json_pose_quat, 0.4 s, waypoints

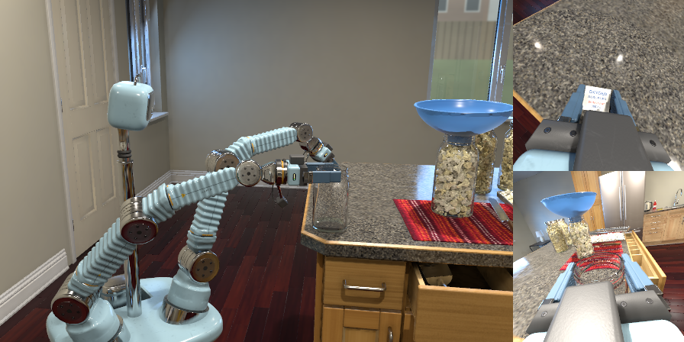R 525 358 1071, 56 83 0, 83 -56 0, 83. L 146 763 940, 16 69 -70, 97 -23 0, 49. Camera 1384 -526 1382, -78 58 -25, 59 81 0
{"right": {"position": [0.525, 0.358, 1.071], "rotation": [0.331, -0.624, -0.335, -0.623], "gripper": 0.083}, "left": {"position": [0.146, 0.763, 0.940], "rotation": [0.239, -0.723, -0.574, -0.301], "gripper": 0.049}}

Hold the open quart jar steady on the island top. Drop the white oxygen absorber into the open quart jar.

{"right": {"position": [0.525, 0.357, 1.072], "gripper": 0.078}, "left": {"position": [0.201, 0.701, 1.039], "rotation": [0.146, -0.798, -0.419, -0.409], "gripper": 0.045}}
